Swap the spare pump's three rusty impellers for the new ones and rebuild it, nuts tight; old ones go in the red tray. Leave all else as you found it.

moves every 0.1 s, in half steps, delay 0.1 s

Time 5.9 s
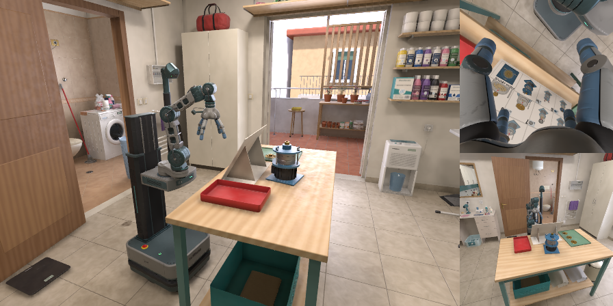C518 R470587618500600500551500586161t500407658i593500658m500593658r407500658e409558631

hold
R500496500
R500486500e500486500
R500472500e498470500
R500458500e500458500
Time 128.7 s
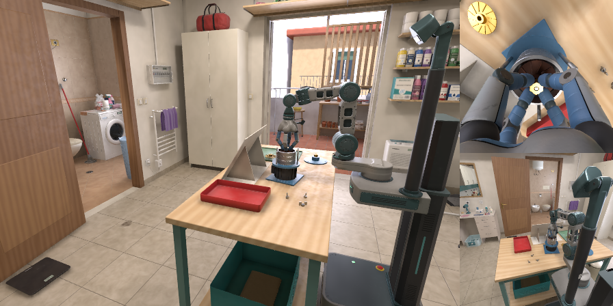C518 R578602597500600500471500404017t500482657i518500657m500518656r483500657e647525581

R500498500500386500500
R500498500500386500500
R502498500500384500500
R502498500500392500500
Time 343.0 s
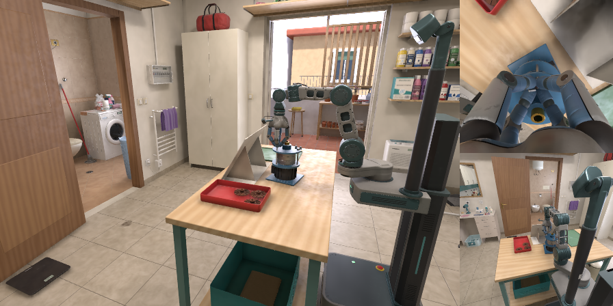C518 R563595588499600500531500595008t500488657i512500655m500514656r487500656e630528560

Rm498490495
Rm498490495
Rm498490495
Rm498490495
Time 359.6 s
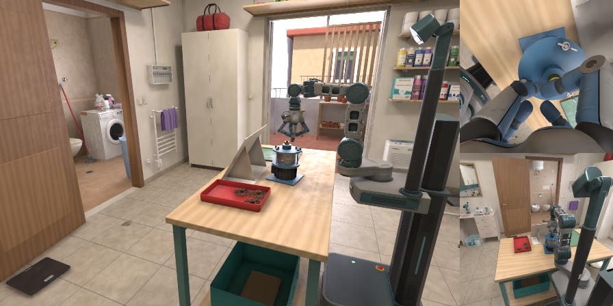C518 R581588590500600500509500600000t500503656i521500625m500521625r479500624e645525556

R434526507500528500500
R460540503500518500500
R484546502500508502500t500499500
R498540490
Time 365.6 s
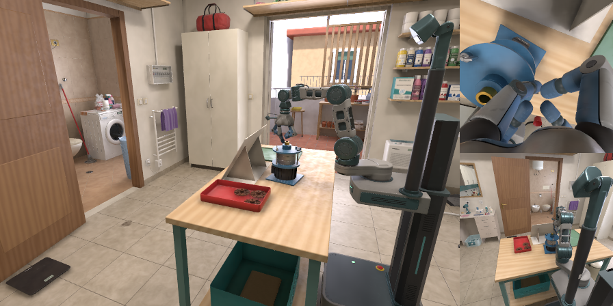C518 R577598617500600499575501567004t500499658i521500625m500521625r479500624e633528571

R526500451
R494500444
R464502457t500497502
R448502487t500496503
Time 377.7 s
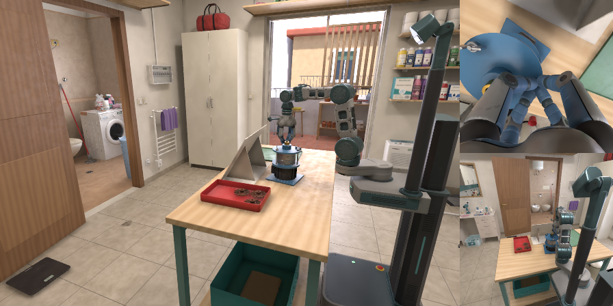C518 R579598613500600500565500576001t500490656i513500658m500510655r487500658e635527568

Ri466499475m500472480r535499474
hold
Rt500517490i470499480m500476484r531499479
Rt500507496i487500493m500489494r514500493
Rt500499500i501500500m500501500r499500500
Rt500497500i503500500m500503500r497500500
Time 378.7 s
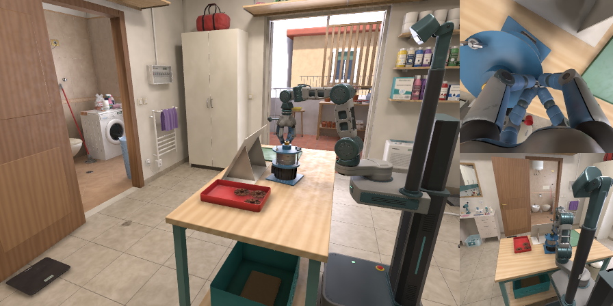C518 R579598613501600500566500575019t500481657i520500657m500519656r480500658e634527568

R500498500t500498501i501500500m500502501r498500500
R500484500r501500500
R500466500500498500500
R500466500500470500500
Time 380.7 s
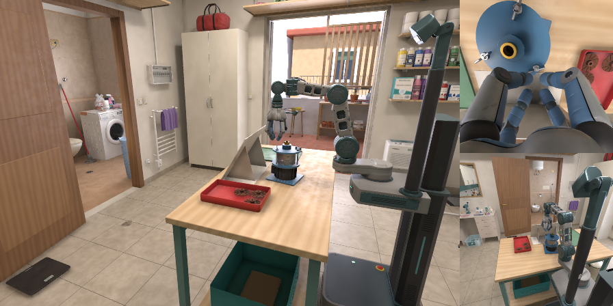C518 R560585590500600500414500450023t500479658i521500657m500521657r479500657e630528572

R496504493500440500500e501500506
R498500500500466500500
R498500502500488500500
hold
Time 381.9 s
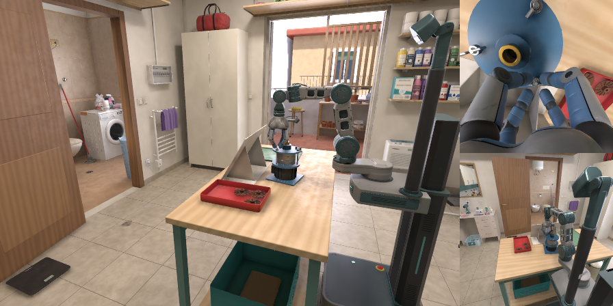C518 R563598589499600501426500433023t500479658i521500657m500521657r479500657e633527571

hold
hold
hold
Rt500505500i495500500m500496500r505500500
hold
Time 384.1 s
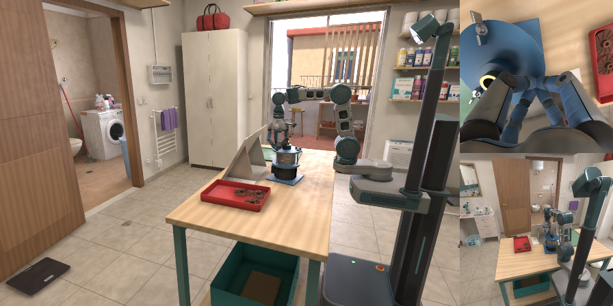C518 R563599589500600500400500503005t500489657i512500657m500512656r487500657e632527568

R500498500500568500500
R500498500500568502500
R500496500500566502500
R500496500500568500500
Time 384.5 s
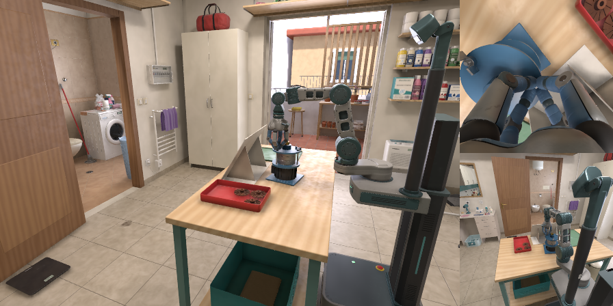C518 R563599589500600500414500551005t500489657i512500657m500512656r487500657e631527566

R500498500500568500500t500517490i475500483m500476484r526500482
R502498500500568500500t500519488i472500480m500473481r529500479
R502496500500568500500t500521486i469500477m500470478r532500476
R502496500500568500500t500522486i468500476m500469477r534500475
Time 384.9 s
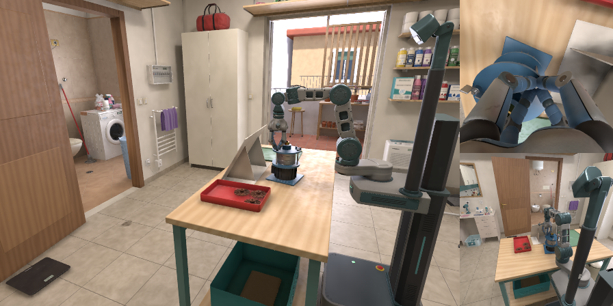C518 R563599589500600500448500586004t500489657i512500657m500512656r487500657e630528565

R502496500500568502500
R502496500500568500500
R502496500500568500500
R502496500500560500500
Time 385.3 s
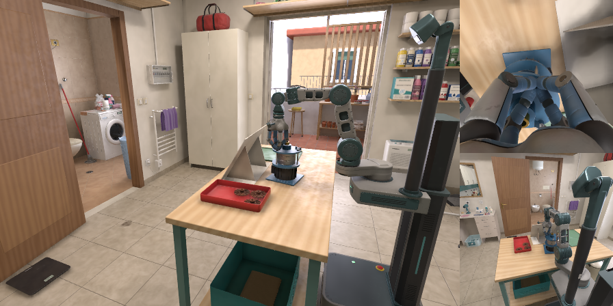C518 R563599589501600500501500600004t500489656i512500657m500512656r488500657e630528563

R502496500500542500500
R502496500500528500500
R502500500500494500500
hold
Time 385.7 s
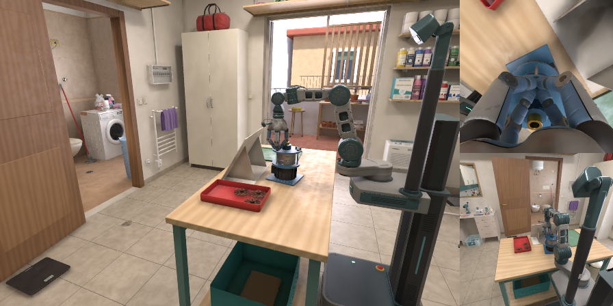C518 R563599589501600500527500596003t500489656i512500657m500511656r488500657e629528563

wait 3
Rt500516491i476499484m500478485r524499484
Rt500505497i493500496m500493496r508500496
Rt500499500i501500500m500501500r499500500
Rt500497500i503500500m500503500r497500500
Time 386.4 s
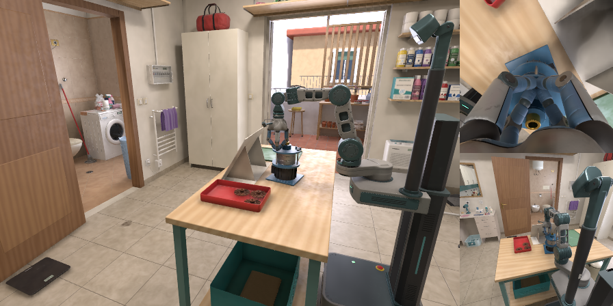C518 R563599589500600500521500598007t500488657i513500657m500513656r487500657e630528563

R500500500t500494500i505500500m500505500r495500500
Rt500492500i508500500m500508500r492500500
Rt500492500i508500500m500509501r492500500
Rt500496500i505500500m500504501r496500500
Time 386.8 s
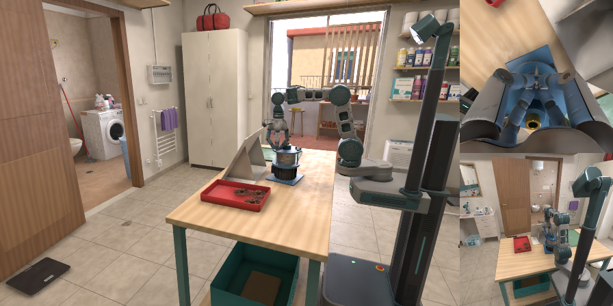C518 R563599589501600500521500598019t500481657i518500657m500519656r481500657e629528563

R500496500i501500501
R500480500
R502464500500494502500
R506460501500466502500t500501501
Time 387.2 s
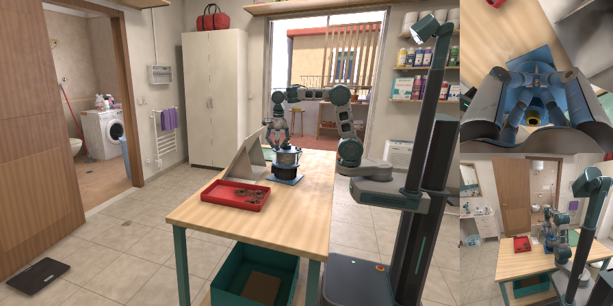C518 R563595589500600500519500598024t500478657i521500658m500522657r478500657e630528563

R514464499500436500500r501500501
R532470497500416498500
R549474497500408500500
R561480497500404500500
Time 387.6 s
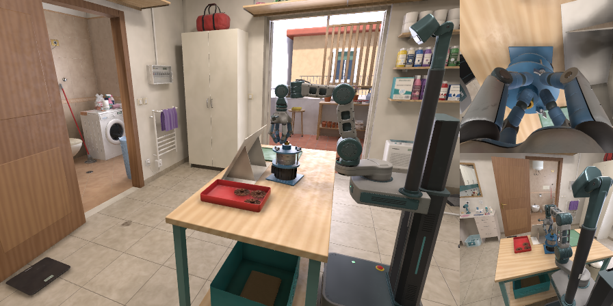C518 R568589589500600500472500596024t500479658i521500658m500521657r479500658e634527563

R561486497500402500500
R552492496500402498500
R542496497500402498500
R534498498500402498500
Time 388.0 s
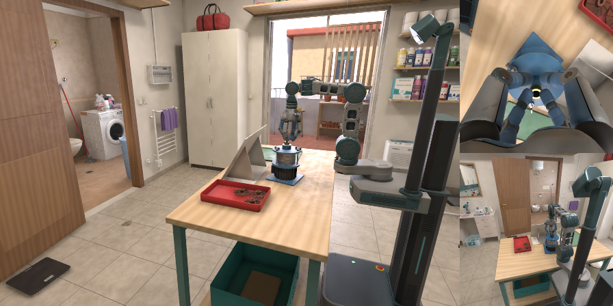C518 R581586588499600500411499546023t500479658i521500658m500521657r479500658e649525563

R528498498502402498500
R524498499502402498500
R518500500500404500500
R515500501500410500500
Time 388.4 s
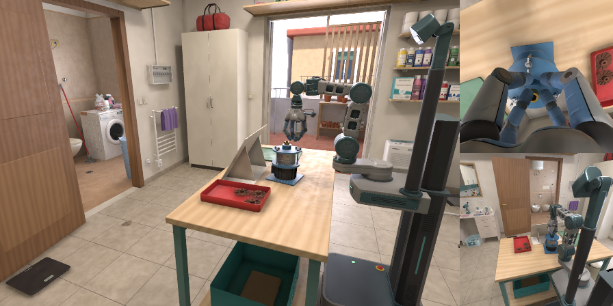C518 R586586587500600500401500484023t500479658i521500658m500521657r479500658e654526565

R512500499500418500500
R508500498500434498500
R502500500500452498500
R500500500500474500500
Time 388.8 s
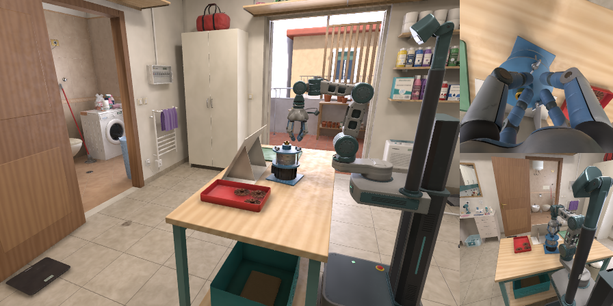C518 R588586587500600500424500435023t500479658i521500658m500521657r479500658e657526569

hold
hold
hold
R504512501500526500500e501500485
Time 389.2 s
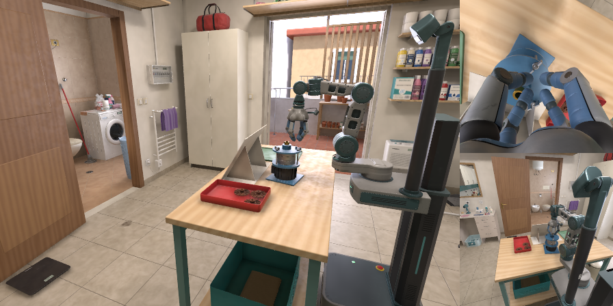C518 R588586587500600500429500429023t500479658i521500658m500521657r479500658e658526569

R508522500500552500500
R512526499500572500500
R515524501500582500500
R513526503500576500500
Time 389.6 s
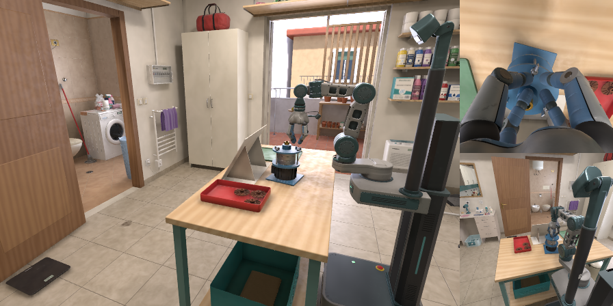C518 R590591587500600500404500470023t500479658i521500658m500521657r479500658e659526565

R510530500502560500500
R506532501500534498500
R502530502
R500520502
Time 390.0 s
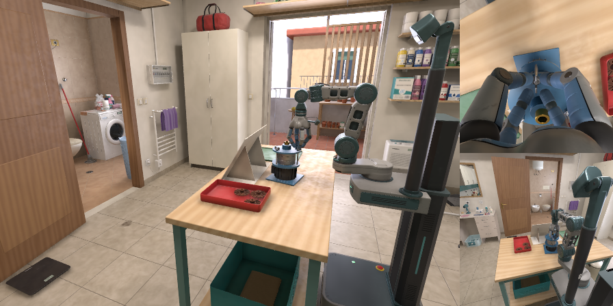C518 R591597588500600500400500499023t500479658i521500658m500521657r479500658e659526563

hold
hold
hold
Rt500506500i494500500m500496501r506500500
hold
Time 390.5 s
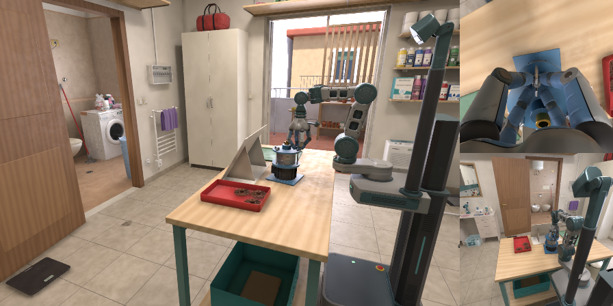C518 R591598588500600500400500498023t500479658i521500658m500521657r479500658e659526563

Rt500506499i494500499m500495500r506500499
Rt500506499i494500499m500494499r506500499
Rt500506500i494500500m500494500r506500500
Rt500501500i499500500m500495500r501500500
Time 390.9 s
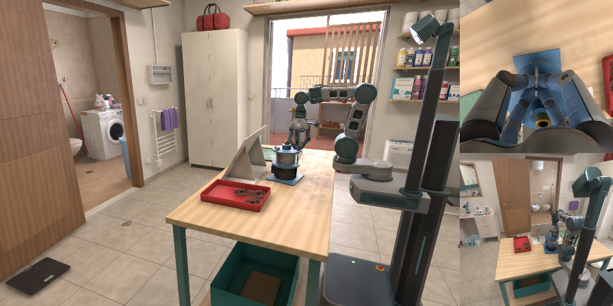C518 R591598588500600500400500498012t500486658i515500658m500516658r485500658e659526563

Rt500505497i492500496m500493496r507500496
Rt500514491i478500486m500480487r521500487
Rt500522485i467500476m500469477r532500477
Rt500523484i465500473m500467475r534500474
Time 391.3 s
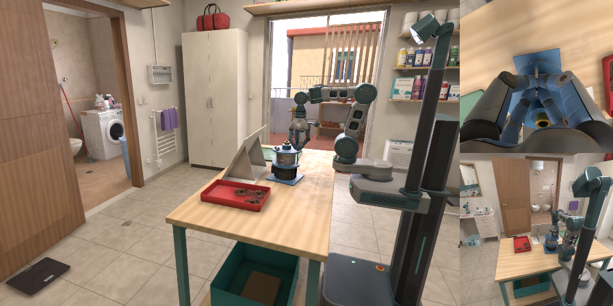C518 R591598588500600500400500498007t500488657i513500658m500513657r487500657e659526563

R500498500500504502500t500522485i466500475m500468476r533500475
R500498500502528502500t500521486m500469477r532500476
R500498500500554500500
R498496500500566500500
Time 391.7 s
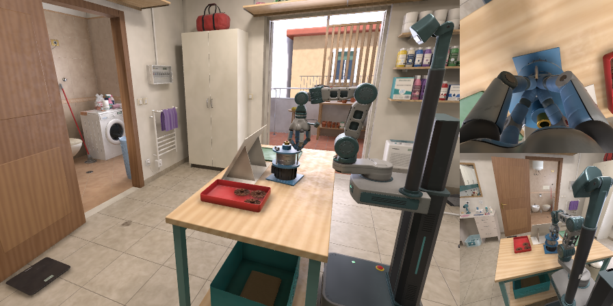C518 R592599588500600500401500512004t500489656i512500657m500512656r489500656e658526561

R498496500500568500500
R500498500500568500500
R498498500500568500500
R498496500500566500500
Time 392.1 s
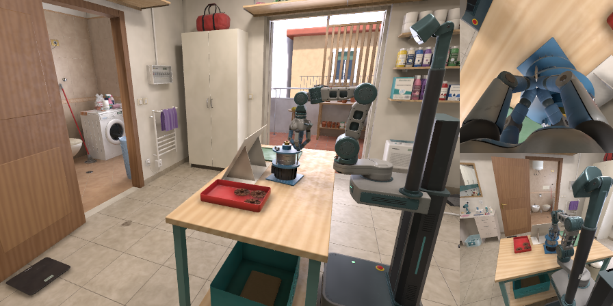C518 R592599588500600500419500558004t500489656i512500657m500512656r489500656e657526558

R498496500500566500500
R498496500500568500500
R498496500502568502500
R498496500502568502500
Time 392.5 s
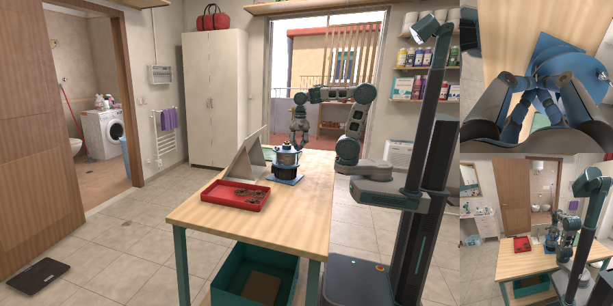C518 R592599588501600499451501587004t500489656i512500657m500512656r489500656e655526556

R498496500500568500500
R498496500500566500500
R498496500500566500500
R498496500500568502500
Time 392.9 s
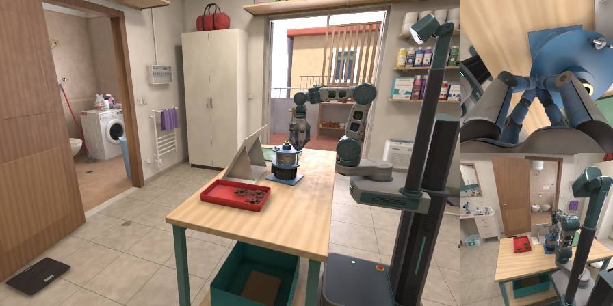C518 R592599587501600500498500600004t500489656i512500657m500512656r489500656e654526554

R498496502500568502500
R498496500500568500500
R498496500500568500500
R498496502500568500500
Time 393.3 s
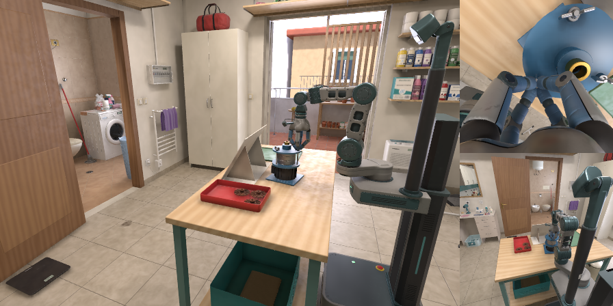C518 R592599587500600499552500586005t500489656i512500657m500512656r489500656e653526551

R498496502502568500500
R498496502502568500500
R498496502500566502500
R500496502500550502500
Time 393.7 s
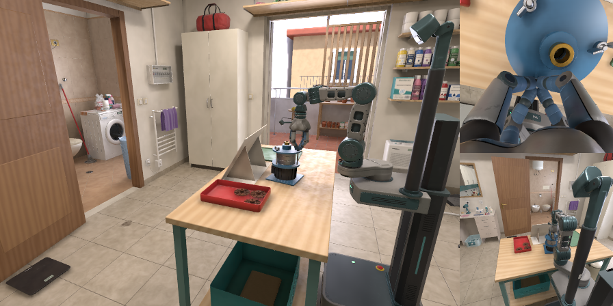C518 R591599587501600500586500551005t500489656i512500656m500512656r489500656e652525549

R500496502500534500500
R500500500500494500500
hold
hold
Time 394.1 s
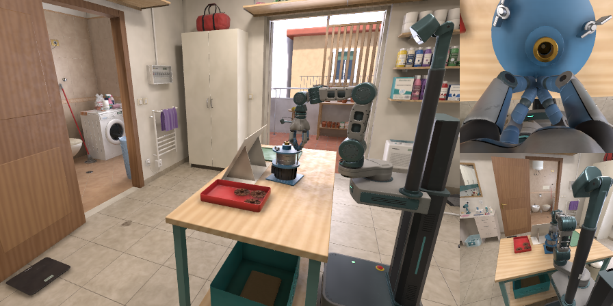C518 R591599587500600500592500538005t500489656i512500657m500512656r489500656e652525549

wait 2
R500498502t500515491i476499484m500477485r523499484
R500494502t500504498i493500496m500493496r507500496
R500486500t500499500i501500500m500501500r499500500
R500474500t500497500i503500500m500503500r497500500
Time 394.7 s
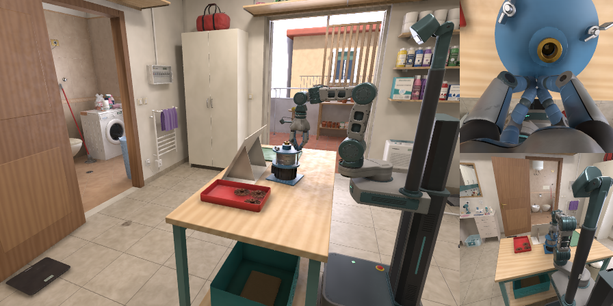C518 R591599587500600500591500541005t500489656i513500657m500513656r489500656e652525549

R500458500t500495500i505500500m500505500r495500500
R506456499500494500500t500481500i519500499m500518500r480500500
R526472486500468500500t500480501i519500500m500519501r480500501
R550486468500440500500
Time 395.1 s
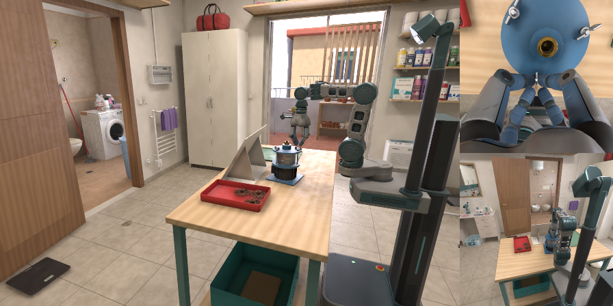C518 R592592587500600500590500543020t500481657i519500657m500519657r482500657e653525549

R573492453500424498500
R581492449500422498500r497500500
R567496460500434498500
R547498473500450498500
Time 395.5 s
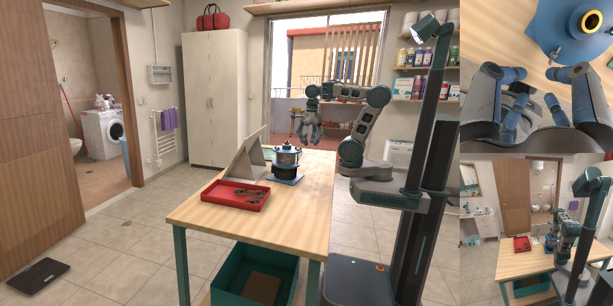C518 R605589579499600500559500581050t500466657i534500657m500534658r466500658e667529541

R524500486500472498500e511512485
hold
R500500502
hold
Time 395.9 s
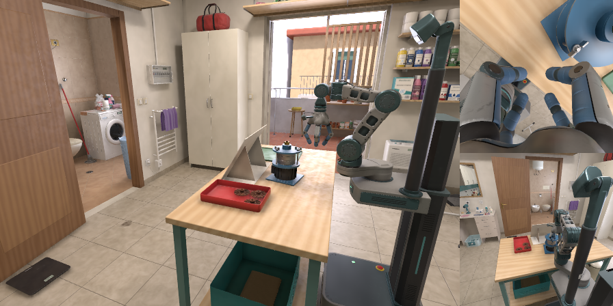C518 R612589575500600500538500593050t500466657i534500657m500534658r466500658e672533537

hold
hold
hold
hold
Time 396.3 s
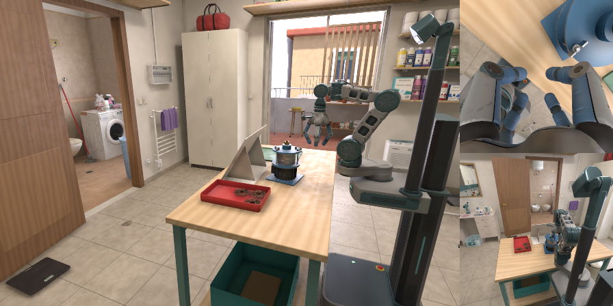C518 R612589575500600500538500592050t500466657i534500657m500534658r466500658e672533537

hold
hold
hold
hold
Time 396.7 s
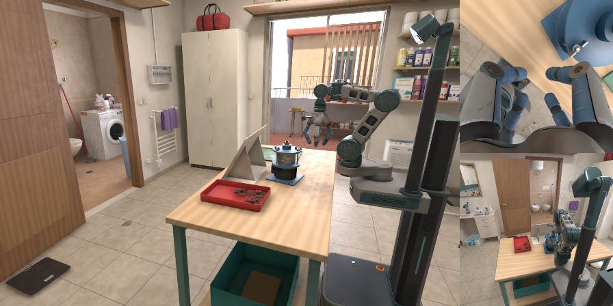C518 R612589575500600500538500592050t500466657i534500657m500534658r466500658e672533537

hold
hold
hold
hold
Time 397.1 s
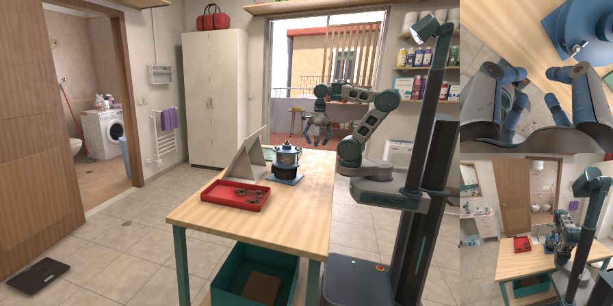C518 R612589575500600500538500592050t500466657i534500657m500534658r466500658e672533537

done
